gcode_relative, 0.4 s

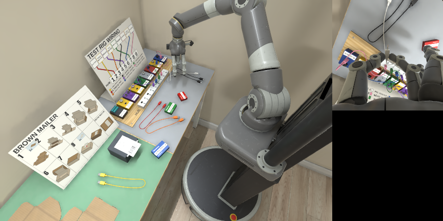R 650 -200 923, -1 1 -100, -77 63 1, 8, tips 0 -18 176, 30 100 174, 0 13 178, -30 100 174. Base. Camera 64 595 1777, 37 -44 -82, -76 -65 0

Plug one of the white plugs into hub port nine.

G91 G1 X47.1 Y7.2 Z-42.7 A0.0 B0.2 C7.2 S0.0
